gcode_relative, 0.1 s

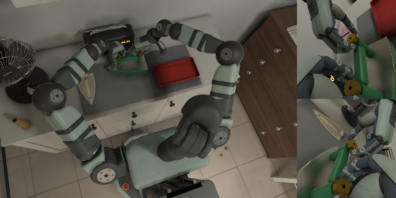R 546 -62 146, 0 -2 -100, 27 96 -2, 28, tips 13 18 104, 20 59 106, 5 58 105, -8 36 47. L 547 48 149, 0 -1 -100, -53 85 0, 28, tips 13 -19 104, 21 -59 105, 5 -59 105, -9 -36 47. Base. Camera 42 139 1016, 28 -18 -94, -30 -95 10

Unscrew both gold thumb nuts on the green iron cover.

T1 G91 G1 X-0.3 Y-0.8 Z0.5 A-0.2 B-0.1 C-11.7 S30.7
T1 M100 (index) 0.0 1.2 0.0
T1 M100 (ring) 0.0 -0.3 3.4
T2 G91 G1 X1.4 Y-0.1 Z-0.5 A0.3 B-0.5 C-11.0 S31.6
T2 M100 (ring) 0.0 0.6 1.3
